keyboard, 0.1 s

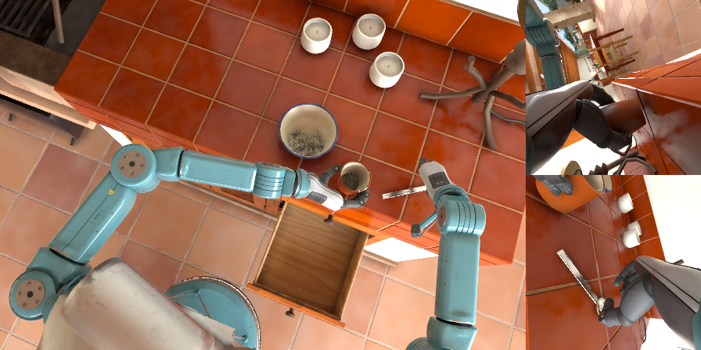R 404 929 227, 36 93 9, -23 0 97, 17, tips 17 24 106, 17 69 107, 7 43 74. L 204 914 232, 71 42 56, -62 0 78, 61, tips 14 -11 124, 22 -86 125, 5 -88 125. Camera 1857, -1 97 26, 100 1 0

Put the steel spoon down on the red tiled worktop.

R> r14 x1 L> f4 x15
